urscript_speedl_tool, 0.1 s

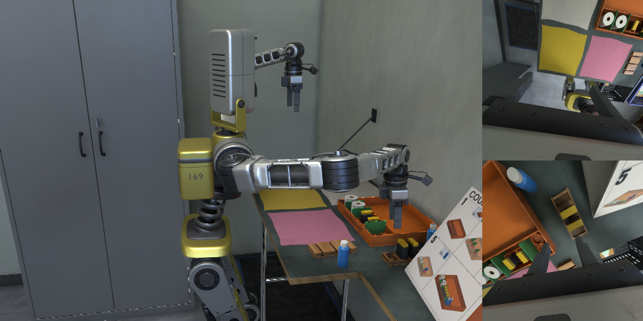R 458 554 1096, 9 100 0, -13 2 -99, 49. L 198 286 1555, 0 100 0, 9 0 -100, 110. Base. Camera 674, 0 31 95, 100 1 0

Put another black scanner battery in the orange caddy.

speedl(in_tool([0.020, 0.061, 0.007, 0.01, 0.03, -0.65]), a=5) # right
rq_move(142) # right
speedl(in_tool([0.000, 0.000, 0.000, 0.00, 0.00, 0.00]), a=5) # left
rq_move(0) # left
set_base([0.000, 0.000, 0.00])
